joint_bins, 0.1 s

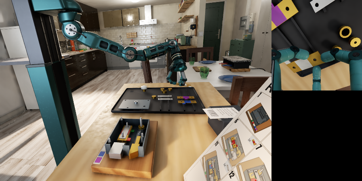R joints -5 57 46 -38 -90 -110, 671 -14 853, 0 0 -100, -36 93 0, 31, tips 0 -27 137, 16 9 134, -22 13 137. Torso joints 580. Base. Camera 440 -939 1154, -4 94 -33, 100 1 -7

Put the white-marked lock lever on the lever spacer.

129 129 126 130 126 131 27 128 128 128 128 128 128 128 128 128 128 128 128 128
